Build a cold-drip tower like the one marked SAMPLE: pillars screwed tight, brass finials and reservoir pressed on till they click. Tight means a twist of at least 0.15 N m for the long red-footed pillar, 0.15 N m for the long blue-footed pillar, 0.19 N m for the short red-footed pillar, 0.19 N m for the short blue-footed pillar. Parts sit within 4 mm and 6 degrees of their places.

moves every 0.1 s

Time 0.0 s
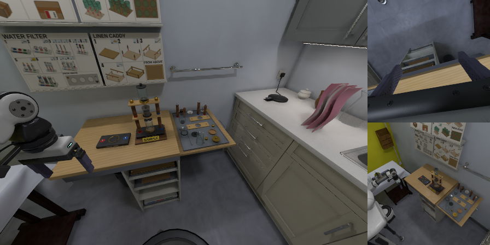C537 R411590305499600500401499485110e414559219 E492537

hold
R503497502
R508491506500500499500
R518492514
R530498523500501500483
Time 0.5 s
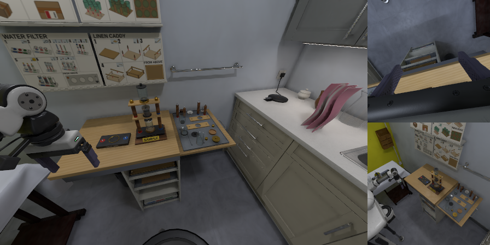C537 R417587309500600500401500485110e414557222 E492537

R540506530500503500500
R546512534500504500468
R549516535500504500500e496493539
R551518534500505500468e498493541
R553518529500505499500e499496542
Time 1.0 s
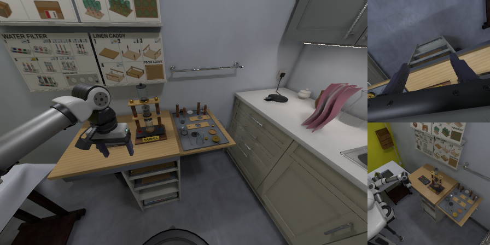C537 R443595327499600500400499494077e412553242 E492537

R555518524500505499500e501498543
R557518514501505500500e503497537
R559518502501505500500e504498531
R559520495500505499500e505497529
R558523494500504499500
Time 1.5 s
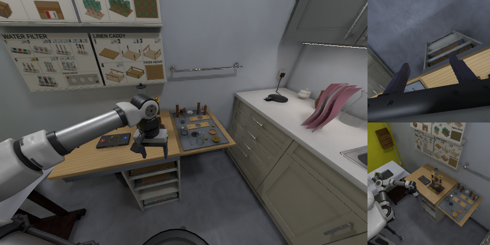C537 R474605331500600500400500503077e414551262 E492537

R556523495500503499500
R551522495500502500500
R541517496e511503535
R530512497500501499500e506514529
R517507498e502516518
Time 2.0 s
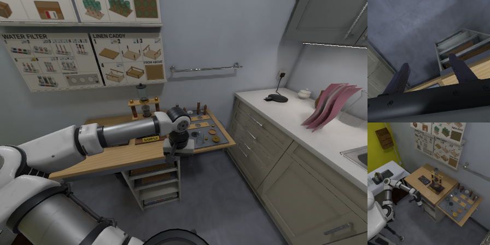C537 R496614329499600500400499506077e419553281 E492537

R506503500e500509507
hold
R500500500
hold
B502498501
B505494504
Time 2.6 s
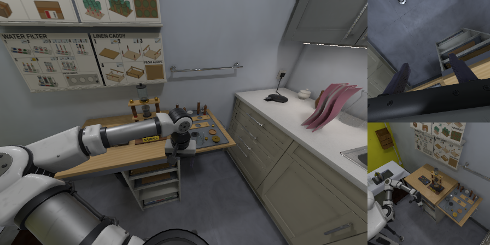C537 R497615328500600500400500506077e419555283 E492537

B511489508
B517483513
B522478517
B526473520
B530469523
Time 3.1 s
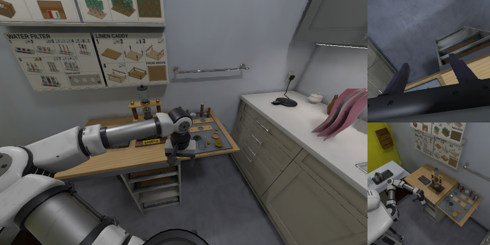C537 R497615328500600500400500506077e419555283 E492537

B534466526
B537463528
B540461529
B541460530
B541459531
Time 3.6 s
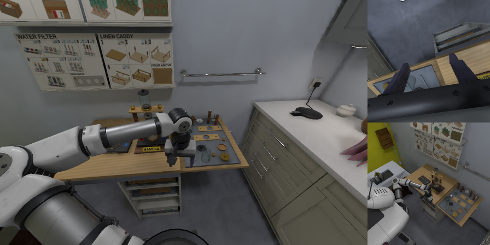C537 R497615328500600500400500506077e419555283 E492537

B540460531
B539461530
B537463528
B535465526
B532468524
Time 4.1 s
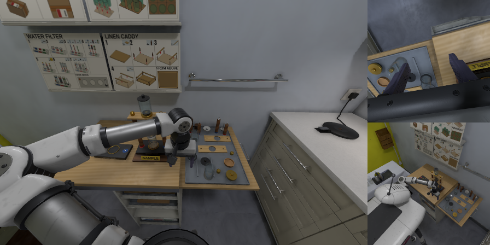C537 R497615328500600500400500506077e419555283 E492537

B528472521
B523477518
B518482514
B512487510
B507492505
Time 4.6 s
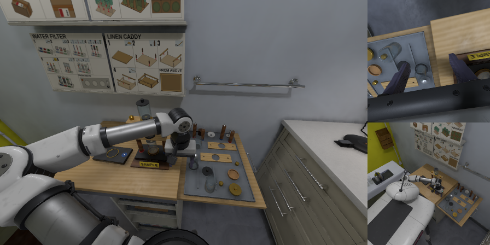C537 R497615328500600500400500506077e419555283 E492537

hold
hold
hold
hold
hold
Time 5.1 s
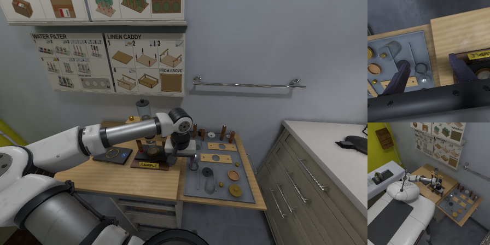C537 R497615328500600500400500506077e419555283 E492537

R500499500
R500493500e500493500
R500484500e500484500
R500478500e500478500
R500475500e500477500
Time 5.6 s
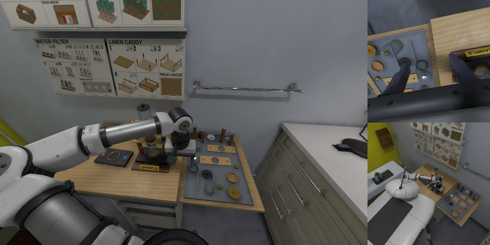C537 R497614328500600500400500506077e419556283 E492537

R500474500e500477499
R500477500e500479500
R500483500e500480501
R500491500e500486501
hold
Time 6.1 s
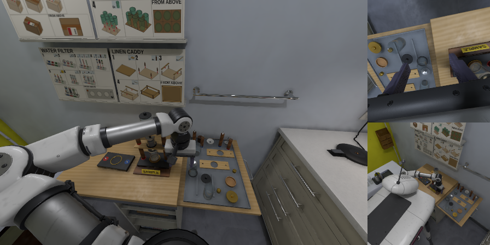C537 R497615328500600500400500506077e419555283 E492537

hold
hold
hold
hold
E509507
E529524
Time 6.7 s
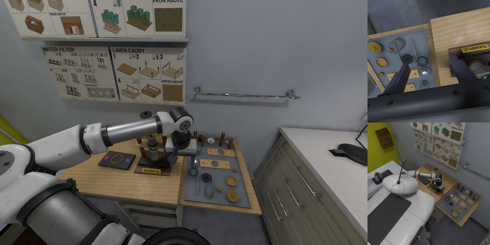C537 R498615328500600500400500506077e420555283 E492537

E547539
E550542
E535529
hold
hold
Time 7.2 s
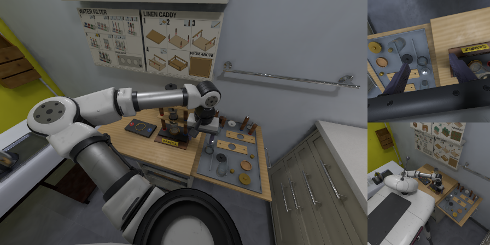C547 R518611328500600500404500527077e432551300 E504547

hold
hold
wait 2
R510500499
R522500499
R537501498500499500500
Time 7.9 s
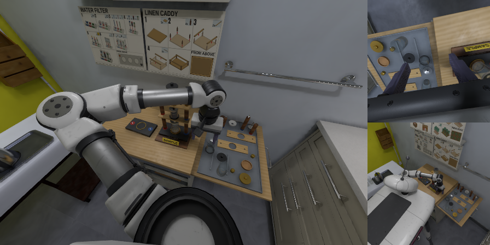C547 R523611328500600500404500527077e436550304 E504547

R548502497500497500500
R557502497500496500500e552497542
R563503497500494500500e557507544
R565504498500493500500e561506539
R564506498500493500500
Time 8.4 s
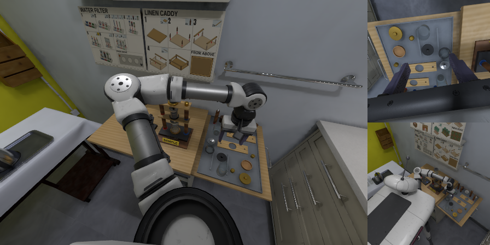C547 R554613327500600499402500518077e464550326 E504547

R563508497501493500500
R562512497501494499500
R557517498500495499500
R549521498500496499500
R533522498
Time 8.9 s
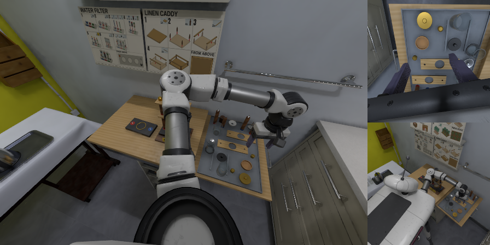C547 R586621325499600499400499508077e497553335 E504547

R517520499
R506512501
hold
R500500500
hold
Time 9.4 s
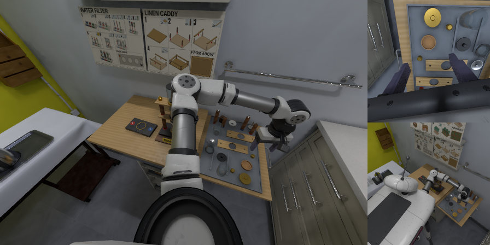C547 R591626325500600500400500507077e502556336 E504547

R500502500
R500511500
R500524500
R501540501
R501553503
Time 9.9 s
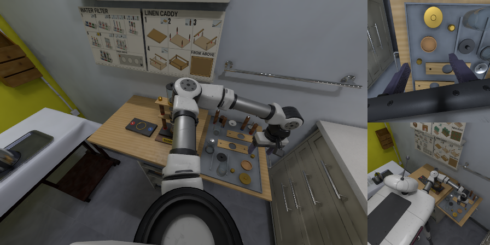C547 R591634325500600500400500508077e503561337 E504547

R501559504
R501557505
R501545503
R500531501
R500515500
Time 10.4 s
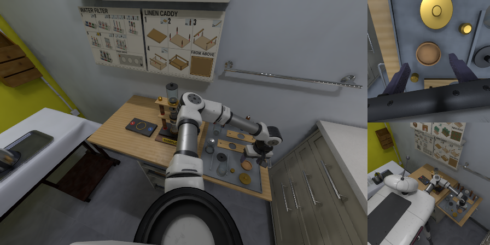C547 R591663326500600500400500508077e506575338 E504547

hold
R500500500
hold
R500501500
R500509500
R500518499
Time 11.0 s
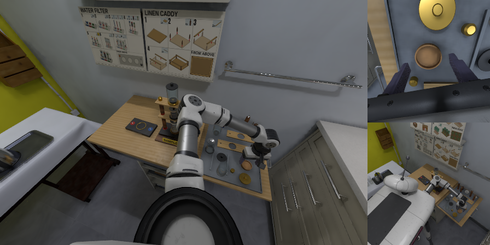C547 R591667326500600500400500508077e507576338 E504547

R501521500
R500518500
R500510500
R500503500500500500496
hold
